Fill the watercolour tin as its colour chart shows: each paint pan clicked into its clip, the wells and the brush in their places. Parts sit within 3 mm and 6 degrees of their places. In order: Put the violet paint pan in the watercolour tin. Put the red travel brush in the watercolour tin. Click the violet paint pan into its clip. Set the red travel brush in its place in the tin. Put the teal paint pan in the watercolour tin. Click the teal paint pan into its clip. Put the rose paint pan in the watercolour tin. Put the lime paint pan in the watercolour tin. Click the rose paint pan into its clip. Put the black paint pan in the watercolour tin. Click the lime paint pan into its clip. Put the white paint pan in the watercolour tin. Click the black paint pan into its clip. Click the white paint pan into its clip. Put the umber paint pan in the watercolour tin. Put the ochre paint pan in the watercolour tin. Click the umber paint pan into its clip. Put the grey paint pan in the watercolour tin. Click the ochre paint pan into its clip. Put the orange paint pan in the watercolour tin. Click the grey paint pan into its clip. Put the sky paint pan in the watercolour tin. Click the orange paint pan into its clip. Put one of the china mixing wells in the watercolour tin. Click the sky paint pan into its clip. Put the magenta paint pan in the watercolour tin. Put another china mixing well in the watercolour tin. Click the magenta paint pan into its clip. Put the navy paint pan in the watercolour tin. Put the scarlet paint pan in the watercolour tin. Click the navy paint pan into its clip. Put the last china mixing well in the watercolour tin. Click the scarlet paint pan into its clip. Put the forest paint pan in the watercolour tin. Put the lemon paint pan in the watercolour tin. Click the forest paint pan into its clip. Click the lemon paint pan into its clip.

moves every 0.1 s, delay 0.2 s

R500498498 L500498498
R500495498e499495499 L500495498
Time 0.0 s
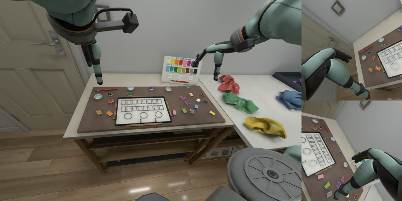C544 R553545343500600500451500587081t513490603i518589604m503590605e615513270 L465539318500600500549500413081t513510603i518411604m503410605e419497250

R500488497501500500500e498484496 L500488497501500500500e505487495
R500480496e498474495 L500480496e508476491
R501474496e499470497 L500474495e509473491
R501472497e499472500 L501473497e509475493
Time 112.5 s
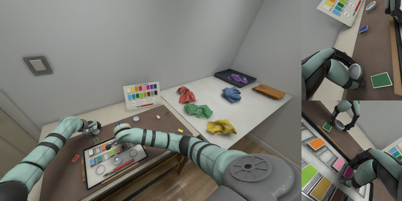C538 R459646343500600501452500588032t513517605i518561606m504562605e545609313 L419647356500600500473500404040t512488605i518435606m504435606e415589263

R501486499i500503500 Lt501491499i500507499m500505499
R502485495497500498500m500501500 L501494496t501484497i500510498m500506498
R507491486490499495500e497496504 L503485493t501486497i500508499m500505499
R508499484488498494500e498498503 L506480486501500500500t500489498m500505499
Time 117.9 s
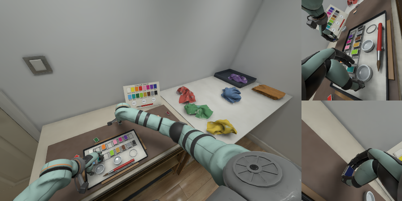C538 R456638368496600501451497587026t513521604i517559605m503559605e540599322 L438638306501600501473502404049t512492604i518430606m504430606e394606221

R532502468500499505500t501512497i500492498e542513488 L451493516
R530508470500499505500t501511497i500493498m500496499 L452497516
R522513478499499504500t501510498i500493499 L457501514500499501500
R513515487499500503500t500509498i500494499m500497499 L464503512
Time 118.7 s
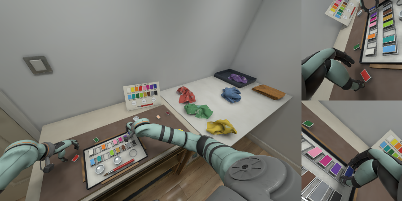C538 R473643351484599501452491587027t513520604i518559605m503559605e564608312 L407636316500600500474500404049t512492604i518430606m504430606e386596223

Rt501509498i499495498
Ri499495499
Rm500497500
Rt501511498i500493499 L501499499
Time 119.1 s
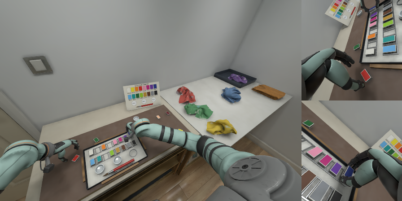C538 R472643351484599501452491587027t513520604i517559605m503560605e563608312 L407636316500600500474500404049t512492604i518430606m504430606e386596223

Ri500492498m500496499
Rt501512498m500495499
Rt501510498
Rt501509498i500494499m500496499
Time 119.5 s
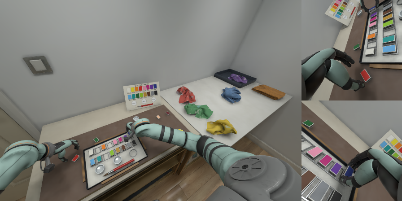C538 R472643351484599501452491587027t513520604i517559605m503559605e563608312 L408636316500600500474500404049t512492604i518430606m504430606e386596223

R501501500t501507498i500496499m500498499 L501502499t500498500m500501500
R502506500500499500500t500506499i500497500 L502509498t501491499i499504499m500503499
R503507499t500505499 L502514497t500497500i500502500
R504503498t500508498i500495499 L502514497t500494500i500504500m500503500e507510498
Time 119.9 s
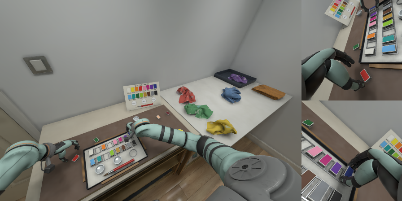C538 R473644351484599501451491587027t513519604i518559605m503559605e564608312 L408638316500600500474500403046t513489604i518431605m504431606e386597222

R503500498500500497500t500509498 L502512498t500501500i500501500
R501500499499500492500t500508499 L501511499t500501500
R499501499499500490500t500509498i500494498m501496499 L500509499
R498501499499500491500t500510498i500492498 L500506499
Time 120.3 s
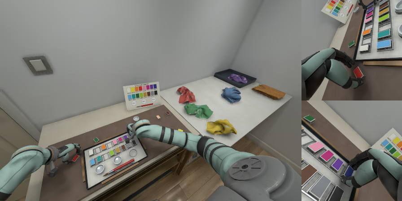C538 R474646351490599500450495587027t513520604i518560605m503560605e562608313 L408645316500600500474500404040t513486604i518434605m504434605e389601222

R499500500500500493500t500509498 L501503499
Rt500511498
R501499499
hold
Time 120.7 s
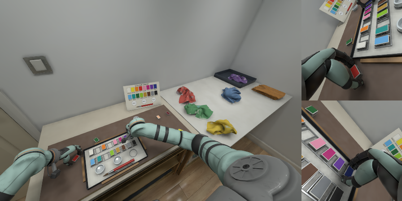C538 R473646351500600500450500587027t513520604i518559605m504559605e558607314 L408647316500600500474500404041t513487604i518434605m504434605e389601221

Rt500510498
Rt500505499i500496500m500498500 L501499499t500495500i500505500m500505500
R501500499t500500499i500500501m500499500 L501500499
Rt500499500i500501500m500501500 Li500505500m500505500
Rt500499500i500502499m500502500 L501500500t500496500i500504500m499504500
Rt500498500i500502499m500503500 Lt500499500i500501500m499501500
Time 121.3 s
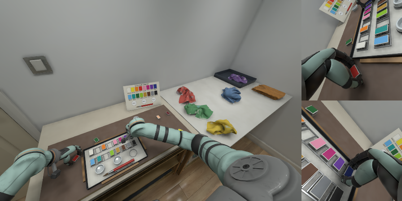C538 R473646351500600500450500587029t513519604i518560606m504560605e558607314 L408647316500600500474500404032t513483604i518438605m504438605e390602221

R501499499t500497500i500503500m500504500 Lt500493499i500504499m500503499
R500493499i500503500m500504500 L501494500t501483496i500510498m500506498
R500485500t500497500i500501500m500502500 L504486501500499499500t502475492i499516495m500509497
R503485495496500498500 L508481503500496499500t502477493
